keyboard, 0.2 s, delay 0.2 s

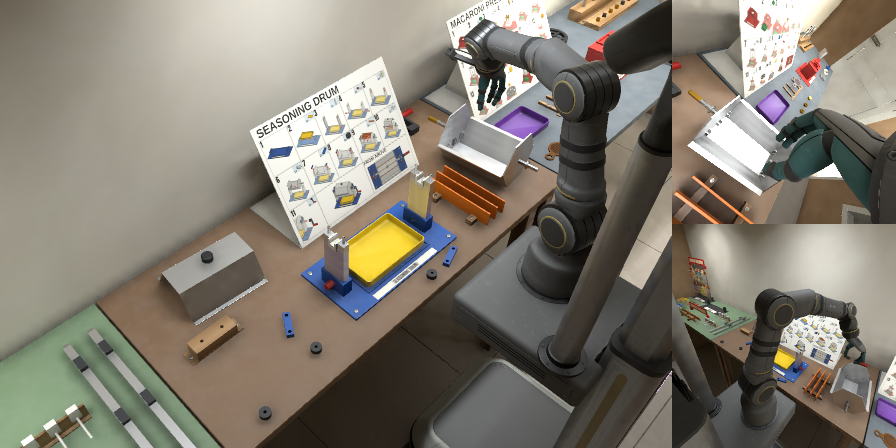R 348 888 1249, -9 99 -11, 70 14 70, 32, tips 13 17 105, 20 62 106, 5 62 106. Base. Camera 1116, -1 72 69, 100 1 0

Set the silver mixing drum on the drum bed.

> w1 x1 B -1 -43 -0.1
